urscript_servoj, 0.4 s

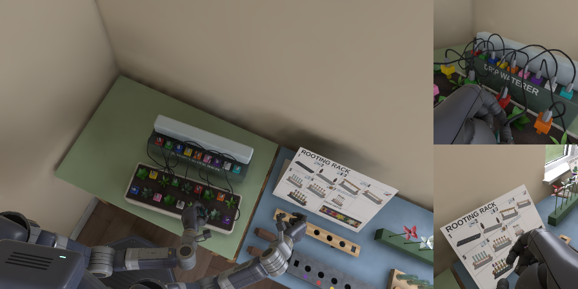R joints 60 40 -15 94 32 -79 41, 519 -522 300, 61 35 -71, 50 -87 0, 12, tips 17 28 107, 18 66 108, 6 44 74, -10 40 66, -21 39 59. L joints -82 44 23 53 -72 -82 137, 432 -238 148, 61 -36 -70, -56 -83 -6, 0, tips 18 -40 104, 20 -51 106, 6 -45 63, -10 -43 56, -22 -42 51. Torso joints 626. Base. Camera 200 -272 1477, 36 7 -93, 40 -91 8
servoj([1.0513, 0.6897, -0.2546, 1.6342, 0.5591, -1.3759, 0.7180]) # right
rq_move(224) # right
set_thumb([0.017, 0.028, 0.107]) # right
set_index([0.018, 0.066, 0.108]) # right
set_middle([0.006, 0.044, 0.074]) # right
set_ring([-0.010, 0.040, 0.066]) # right
set_little([-0.021, 0.039, 0.059]) # right
servoj([-1.4319, 0.7636, 0.3951, 0.9205, -1.2653, -1.4349, 2.3887]) # left
rq_move(255) # left
set_thumb([0.018, -0.040, 0.104]) # left
set_index([0.020, -0.051, 0.106]) # left
set_middle([0.006, -0.045, 0.063]) # left
set_ring([-0.010, -0.043, 0.056]) # left
set_little([-0.022, -0.042, 0.051]) # left
set_torso([0.626])
set_base([0.000, 0.000, 0.0000])

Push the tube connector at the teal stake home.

servoj([1.0513, 0.6911, -0.2545, 1.6367, 0.5590, -1.3787, 0.7198]) # right
set_thumb([0.018, 0.027, 0.106]) # right
set_little([-0.021, 0.039, 0.058]) # right
servoj([-1.4344, 0.7561, 0.3941, 0.9341, -1.2569, -1.4468, 2.3711]) # left
rq_move(254) # left
set_thumb([0.018, -0.042, 0.102]) # left
set_index([0.020, -0.052, 0.104]) # left
set_middle([0.006, -0.044, 0.067]) # left
set_ring([-0.010, -0.042, 0.060]) # left
set_little([-0.021, -0.041, 0.054]) # left
set_base([0.000, 0.000, 0.0001])
